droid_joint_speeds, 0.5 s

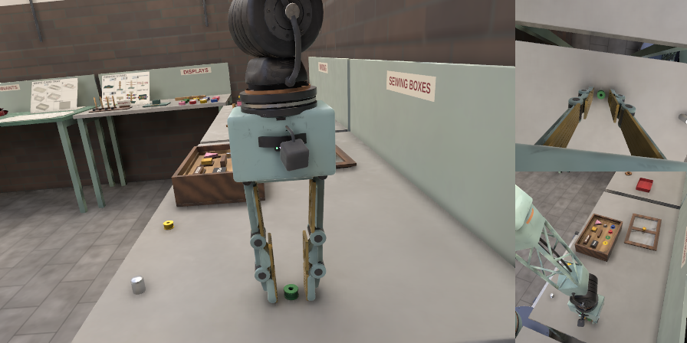R joints 71 30 130 0 20 109, 213 -538 26, 0 0 -100, 1 100 0, 39. Torso joints 22. Base. Camera -211 -519 328, 95 3 -31, 0 -100 -9

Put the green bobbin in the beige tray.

[0.00, 0.00, 0.00, 0.00, 0.00, 0.00, 0.93, 0.000, 0.000, 0.000, 0.000]
